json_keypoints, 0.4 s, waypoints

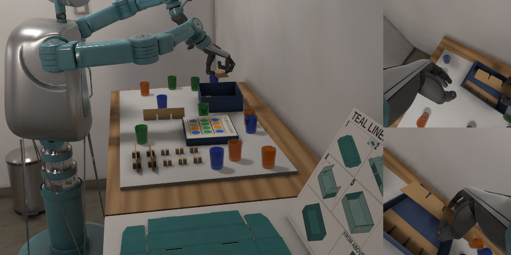R 677 -61 137, 3 0 -100, 100 -3 3, 24, tips 16 19 107, 16 73 108, 6 44 65. L 582 137 232, 0 -70 -71, -47 -63 62, 22, tips 15 -28 124, 21 -65 125, 4 -65 125. Base. Camera 317 -1926 613, 12 93 -34, 99 -14 -3
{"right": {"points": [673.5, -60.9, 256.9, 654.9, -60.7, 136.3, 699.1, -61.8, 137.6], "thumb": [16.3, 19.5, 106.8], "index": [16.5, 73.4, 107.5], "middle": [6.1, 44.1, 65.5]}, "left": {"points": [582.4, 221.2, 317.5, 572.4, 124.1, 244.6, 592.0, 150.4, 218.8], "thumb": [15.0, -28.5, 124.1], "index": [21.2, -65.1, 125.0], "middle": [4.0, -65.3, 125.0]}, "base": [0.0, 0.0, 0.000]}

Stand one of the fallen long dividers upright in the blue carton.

{"right": {"points": [603.8, -83.3, 280.4, 611.2, -80.5, 159.8, 637.5, -68.7, 165.3], "thumb": [16.5, 21.5, 105.1], "index": [17.6, 69.4, 106.3], "middle": [6.0, 44.1, 65.4]}, "left": {"points": [582.8, 220.9, 317.2, 572.6, 123.7, 244.5, 592.5, 150.4, 218.3], "thumb": [15.2, -28.5, 124.1], "index": [21.2, -65.2, 125.0], "middle": [4.1, -65.4, 124.9]}, "base": [0.0, -0.1, 0.000]}
